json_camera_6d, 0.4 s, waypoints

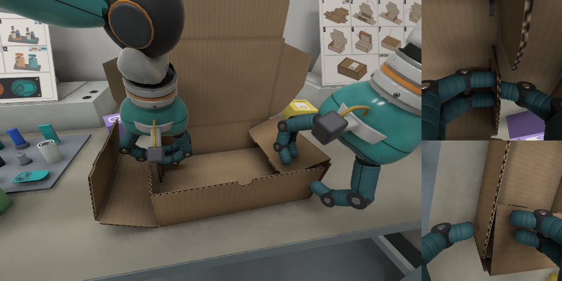R 134 51 273, -26 63 73, -44 -75 49, 39, tips 0 -27 130, 12 26 131, -12 32 132. L -94 34 338, -15 63 77, -98 3 -21, 0, tips 0 12 129, 12 -4 129, -12 -3 129. Base. Head 0 33. Camera 253, 0 -84 -55
{"right": {"position": [0.134, 0.051, 0.273], "rotation": [-0.859, 0.198, -0.472, -0.442, -0.751, 0.490], "gripper": 0.039, "thumb": [0.000, -0.027, 0.130], "index": [0.012, 0.026, 0.131], "middle": [-0.012, 0.032, 0.132]}, "left": {"position": [-0.094, 0.034, 0.338], "rotation": [0.151, 0.779, -0.608, -0.978, 0.026, -0.209], "gripper": 0.000, "thumb": [0.000, 0.012, 0.129], "index": [0.012, -0.004, 0.129], "middle": [-0.012, -0.003, 0.129]}, "base": [0.000, 0.000, 0.000], "head": [0.000, 0.579]}

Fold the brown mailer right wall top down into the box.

{"right": {"position": [0.138, 0.054, 0.271], "rotation": [-0.845, 0.221, -0.487, -0.490, -0.685, 0.539], "gripper": 0.067, "thumb": [0.000, -0.039, 0.137], "index": [0.012, 0.038, 0.138], "middle": [-0.012, 0.053, 0.141]}, "left": {"position": [-0.094, 0.039, 0.340], "rotation": [0.146, 0.773, -0.617, -0.977, 0.017, -0.211], "gripper": 0.000, "thumb": [0.000, -0.005, 0.118], "index": [0.012, 0.010, 0.120], "middle": [-0.012, 0.010, 0.119]}, "base": [0.000, 0.000, 0.000], "head": [-0.006, 0.568]}
